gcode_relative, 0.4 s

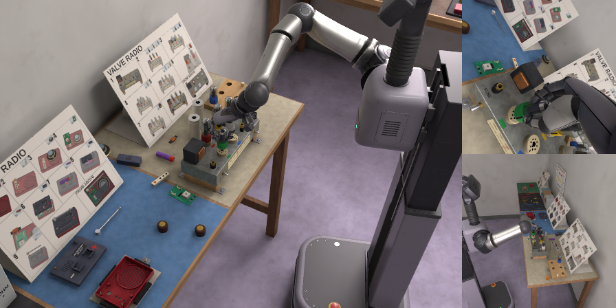R 520 42 156, 0 0 -100, 100 -6 0, 20, tips 13 22 104, 20 54 105, 6 55 105, -9 36 47. Base. Camera 311 1227 1289, 11 -70 -71, -99 -16 1

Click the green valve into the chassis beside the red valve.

G91 G1 X-0.3 Y-0.4 Z-11.9 A0.0 B0.0 C0.0 S5.3
